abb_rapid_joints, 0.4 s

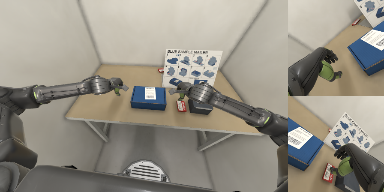R joints 65 48 -72 120 29 -78 70, 515 -159 142, 21 0 -98, 98 2 21, 41, tips 15 19 124, 21 74 125, 4 75 126, -12 75 122, -28 77 109. L joints 79 58 -91 121 33 -66 76, 513 213 139, 20 0 -98, -98 0 -20, 40, tips 15 -19 124, 21 -75 125, 4 -74 125, -13 -75 121, -28 -77 109. Torso joints 416. Base. Head 7 49. Camera 101 9 583, 65 8 -75, 12 -99 0
T_ROB_R: MoveAbsJ [64.6,48.1,-72.4,120.4,29.2,-77.8,69.7], vmax, fine, tool0;
T_ROB_R: g_MoveTo 40.6;
T_ROB_R: Set_thumb [15.2,19.0,124.4];
T_ROB_R: Set_index [20.8,74.4,125.1];
T_ROB_R: Set_middle [4.1,74.7,125.6];
T_ROB_R: Set_ring [-12.4,75.2,121.6];
T_ROB_R: Set_little [-27.7,76.7,108.8];
T_ROB_L: MoveAbsJ [79.4,58.4,-90.6,121.1,33.1,-66.4,75.8], vmax, fine, tool0;
T_ROB_L: g_MoveTo 40.2;
T_ROB_L: Set_thumb [14.5,-19.1,124.1];
T_ROB_L: Set_index [20.7,-74.6,125.3];
T_ROB_L: Set_middle [3.8,-74.0,125.4];
T_ROB_L: Set_ring [-12.6,-75.2,121.2];
T_ROB_L: Set_little [-27.7,-76.9,109.4];
Set_torso [416.3];
Set_base [0.0,0.0,0.0];
Set_head [6.7,48.7];

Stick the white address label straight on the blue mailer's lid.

Stop;
